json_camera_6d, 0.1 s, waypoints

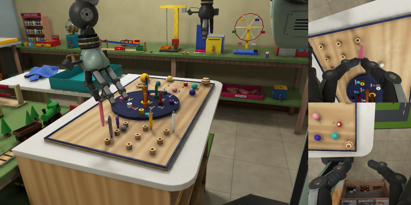R 258 -334 1219, 3 92 39, 29 -39 88, 31, tips 0 -25 145, 23 102 129, 0 23 146, -23 102 129. L -166 -19 731, 10 93 34, -77 -15 62, 1, tips 0 11 145, 23 -90 139, 0 -8 146, -23 -93 137. Base. Camera 435, -3 -92 -40
{"right": {"position": [0.258, -0.334, 1.219], "rotation": [-0.956, -0.090, 0.279, 0.291, -0.386, 0.876], "gripper": 0.031, "thumb": [0.000, -0.025, 0.145], "index": [0.023, 0.102, 0.129], "middle": [0.000, 0.023, 0.146], "ring": [-0.023, 0.102, 0.129]}, "left": {"position": [-0.166, -0.019, 0.731], "rotation": [-0.628, 0.328, -0.705, -0.771, -0.146, 0.619], "gripper": 0.001, "thumb": [0.000, 0.011, 0.145], "index": [0.023, -0.090, 0.139], "middle": [0.000, -0.008, 0.146], "ring": [-0.023, -0.093, 0.137]}, "base": [0.000, 0.000, 0.000]}

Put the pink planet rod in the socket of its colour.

{"right": {"position": [0.258, -0.335, 1.219], "rotation": [-0.955, -0.092, 0.282, 0.295, -0.385, 0.875], "gripper": 0.032, "thumb": [0.000, -0.025, 0.144], "index": [0.023, 0.102, 0.129], "middle": [0.000, 0.023, 0.146], "ring": [-0.023, 0.102, 0.129]}, "left": {"position": [-0.166, -0.069, 0.727], "rotation": [-0.621, 0.329, -0.711, -0.777, -0.141, 0.614], "gripper": 0.001, "thumb": [0.000, 0.004, 0.142], "index": [0.023, -0.083, 0.143], "middle": [0.000, 0.001, 0.142], "ring": [-0.023, -0.088, 0.141]}, "base": [-0.001, 0.000, 0.000]}
